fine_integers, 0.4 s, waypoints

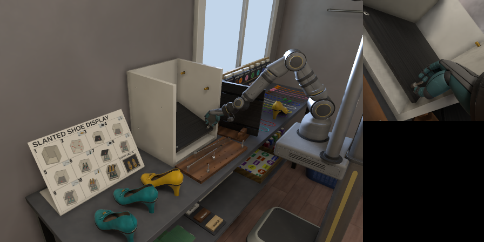R 534 215 118, 30 0 -95, 92 25 29, 24, tips 13 22 104, 20 58 105, 5 58 106. Base. Camera -153 1293 773, 57 -69 -45, -76 -65 2
53437,21471,11847,17656,22794,2693,2372,1272,2167,10399,1990,5797,10531,481,5801,10552,0,0,0

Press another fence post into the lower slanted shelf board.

44621,35505,10733,14008,27748,1249,2421,1287,2078,10399,1973,5798,10531,581,5812,10553,-6,-15,-1
